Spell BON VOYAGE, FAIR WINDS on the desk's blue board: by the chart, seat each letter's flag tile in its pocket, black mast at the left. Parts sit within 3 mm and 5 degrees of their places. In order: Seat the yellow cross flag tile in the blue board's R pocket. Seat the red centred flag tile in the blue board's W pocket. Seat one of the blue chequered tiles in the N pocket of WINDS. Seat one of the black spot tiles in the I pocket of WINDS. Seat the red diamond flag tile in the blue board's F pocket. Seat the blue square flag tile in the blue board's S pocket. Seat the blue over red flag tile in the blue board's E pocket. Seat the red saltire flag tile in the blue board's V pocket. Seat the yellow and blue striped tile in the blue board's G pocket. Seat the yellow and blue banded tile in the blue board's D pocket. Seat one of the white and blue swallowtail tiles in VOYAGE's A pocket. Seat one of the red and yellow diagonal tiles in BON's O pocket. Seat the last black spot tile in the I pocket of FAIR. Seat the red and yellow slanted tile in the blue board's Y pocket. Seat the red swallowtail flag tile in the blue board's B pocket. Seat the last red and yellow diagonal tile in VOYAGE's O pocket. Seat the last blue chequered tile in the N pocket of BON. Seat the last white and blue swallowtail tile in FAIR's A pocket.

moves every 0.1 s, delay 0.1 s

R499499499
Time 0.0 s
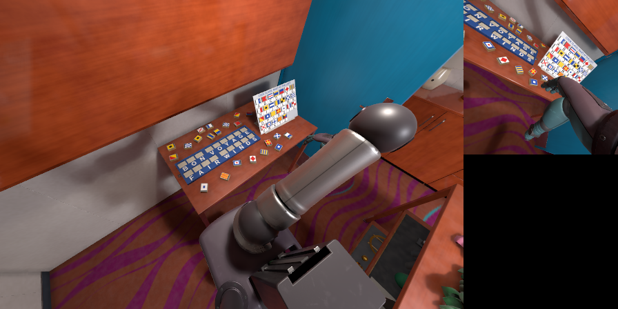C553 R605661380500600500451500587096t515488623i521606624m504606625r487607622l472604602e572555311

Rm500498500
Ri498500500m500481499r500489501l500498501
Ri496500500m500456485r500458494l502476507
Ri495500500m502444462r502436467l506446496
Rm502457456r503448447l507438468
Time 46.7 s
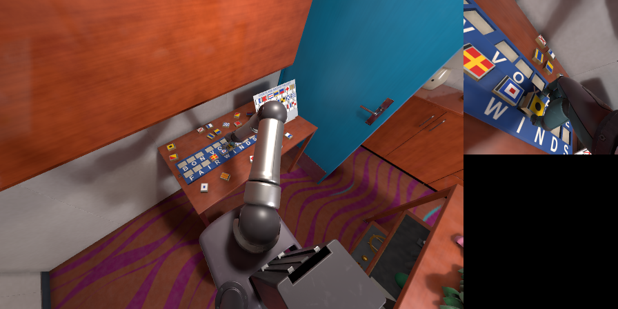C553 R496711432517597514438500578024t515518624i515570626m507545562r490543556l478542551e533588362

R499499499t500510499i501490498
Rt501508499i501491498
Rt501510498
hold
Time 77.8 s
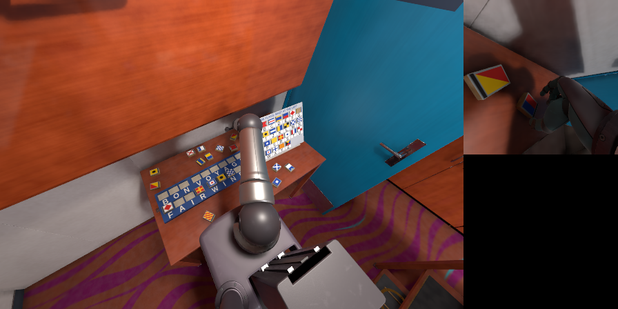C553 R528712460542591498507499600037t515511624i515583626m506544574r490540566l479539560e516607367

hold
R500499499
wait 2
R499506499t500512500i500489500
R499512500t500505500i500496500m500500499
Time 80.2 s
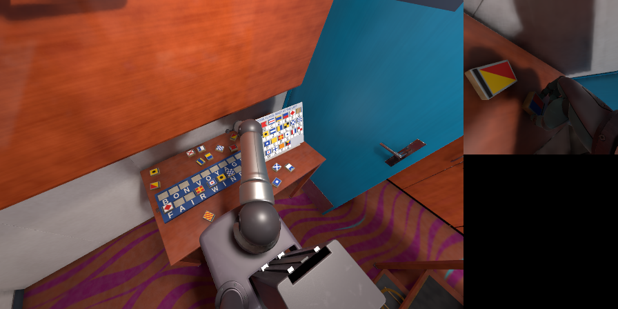C553 R528719461542590496507501600023t515519624i515571625m506544564r491541557l479541552e517614367

Rm500501498r499501499l500501499
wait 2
R500494499m500501500r500502499
R500488498501500500500
R499483497502499500500
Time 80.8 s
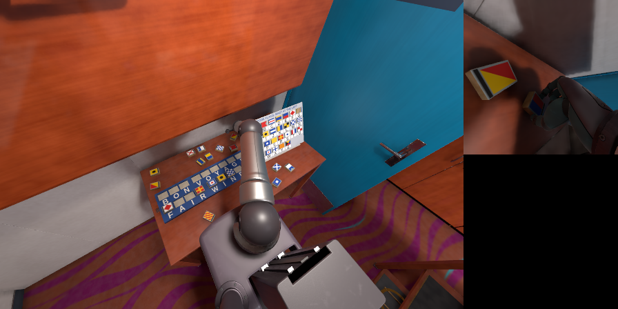C553 R528717461542591497507500600024t515519624i515571625m506545563r490543556l478542551e517612367

R496482494505498500500
R491488489508497499500
R486496483511496499500
R480501476512496499500
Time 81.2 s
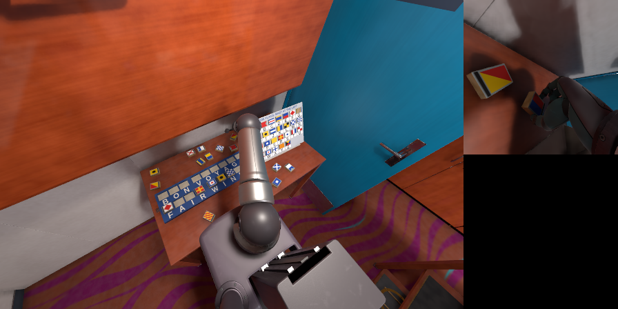C553 R526714459543590505504492600024t515519624i515571625m506545563r490543556l478542551e510604366

R474502472510496500500
R471499469508497500500
R470497468505497501500
R470493468
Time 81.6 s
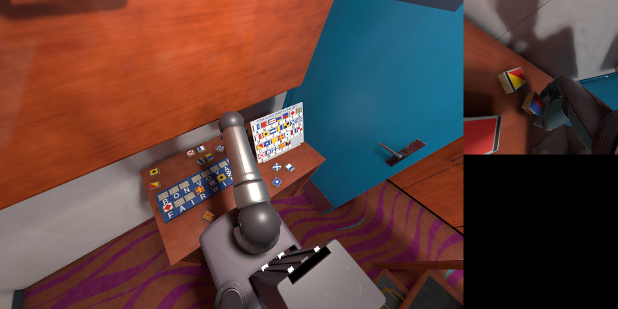C553 R518714451543589515500483599024t515519624i515571625m506545563r490543556l478542551e497601364

R470490468502497500500e485478491
R471486468502497500500
R473482468502497500500t500514497
R477480470502496500500
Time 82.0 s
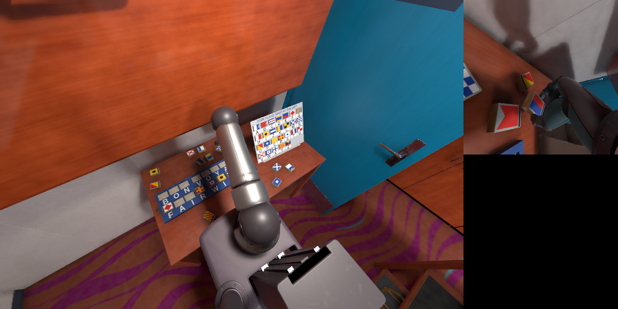C553 R508711441542589519497481598024t515519624i515571625m506545563r490543556l478542551e491593360

R482480473502496500500
R488483480502497500500
R493488487502498500500
R497493493
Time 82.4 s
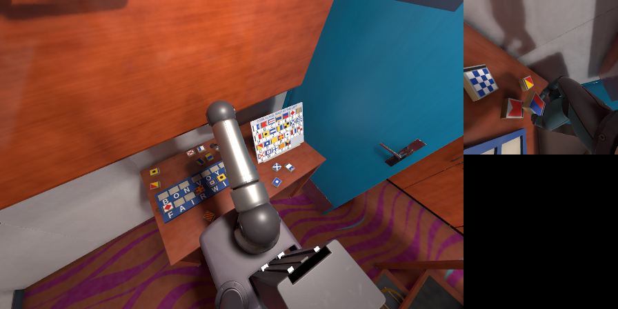C553 R503705433541588523493478597023t515520624i515572625m506545563r490543556l478542551e489584357

hold
hold
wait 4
R502499500
hold
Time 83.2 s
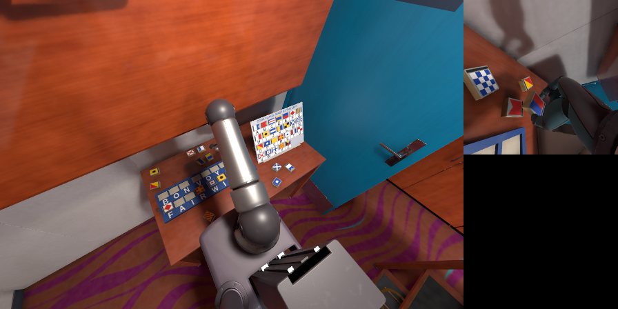C553 R502704432541588524492477597023t515520624i515572625m506545563r490543556l478542551e488583356

hold
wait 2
R498500496
R496500491500501500500
R489500479499504501500
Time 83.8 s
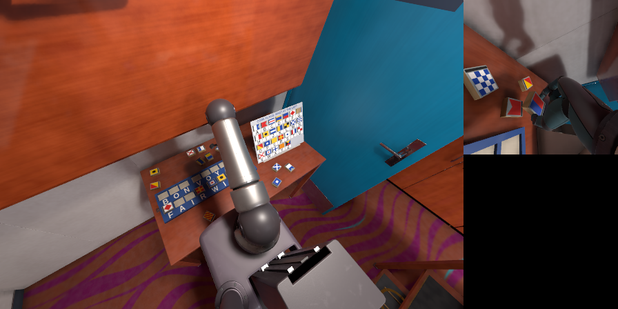C553 R502704431541588524493477597023t515520624i515572625m506545563r490543556l478542551e488583356

R482499466499507501500
R473499452498511500500
R467500441497513500500e472490482
R464501435496514500500
